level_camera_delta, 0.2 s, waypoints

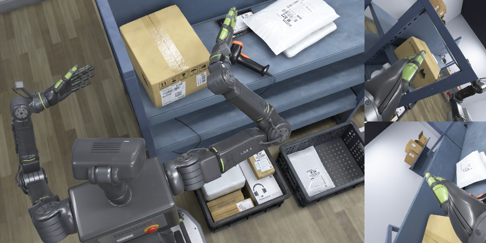R 35 889 818, -61 -4 79, 79 8 61, 28, tips 55 104 74, 26 140 101, 5 154 102, -17 145 98, -40 121 87. L -373 1052 678, 98 -1 -20, -20 -13 -97, 28, tips 56 -104 74, 26 -140 101, 5 -154 102, -17 -142 101, -39 -121 88. Camera 2211, -4 89 46, 100 5 0

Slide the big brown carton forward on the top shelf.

R495520520498484498501t500500500i501502497m500500500r500500500l499502497 L510513512498508507501t500500500i501498497m500501500r500497496l500498497
